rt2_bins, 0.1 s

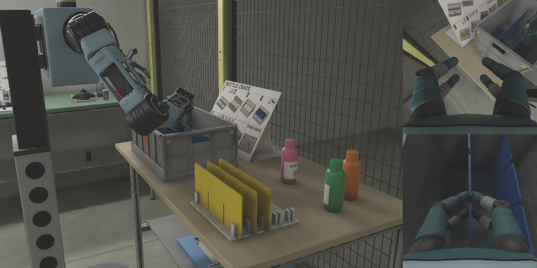R 392 24 116, 3 71 -71, 100 -1 3, 0, tips 19 -6 130, 19 7 131, -19 7 131, -19 -6 130. L 422 421 274, 54 -54 -64, -70 -71 0, 40, tips 19 28 131, 19 -28 131, -19 -28 131, -19 28 131. Base. Camera -138 -1371 525, 42 87 -27, 90 -44 -2

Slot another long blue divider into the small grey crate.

0 128 128 125 128 128 128 255 128 128 128 128 128 128 128 128 128 128 128 128 128 128 128 128 128 128 163 128 128 128 128 128 128 128 128 128 128 128 128 128 128 128
